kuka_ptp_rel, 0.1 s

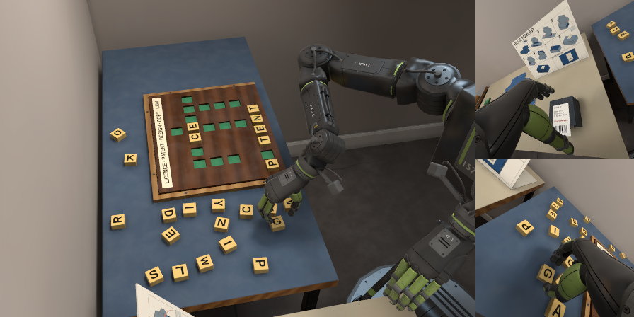R joints 67 68 -80 129 39 -79 82, 435 -279 51, 0 0 -100, 96 -28 0, 42, tips 15 18 124, 23 75 125, 6 75 125, -10 40 66, -22 39 59. L joints 105 36 -84 129 71 -95 92, 402 79 221, 1 0 -100, -100 0 -1, 96, tips 15 12 123, 21 -106 124, 4 -106 125, -13 -107 122, -28 -104 102. Torso joints 363. Base. Camera 934 306 1016, -38 -59 -71, -85 53 0

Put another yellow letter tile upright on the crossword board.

R: PTP_REL {A1 -0.31, A2 -0.03, A3 -0.13, A4 -0.35, A5 -0.34, A6 0.42, A7 -0.02}
R: GRIP(41.7)
